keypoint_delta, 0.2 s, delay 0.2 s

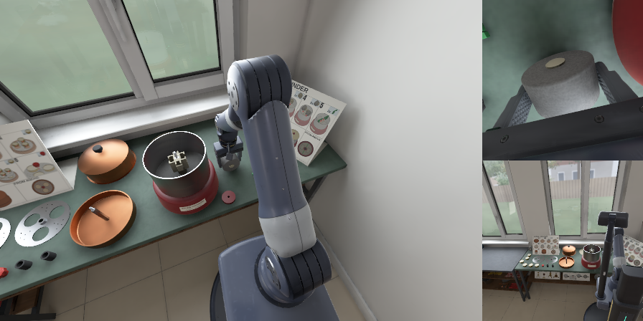R -50 672 508, 0 100 0, -92 0 -39, 80. Base. Camera 719, 0 80 61, 100 0 0

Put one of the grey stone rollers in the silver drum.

R500411500476500513520499487 B500500500
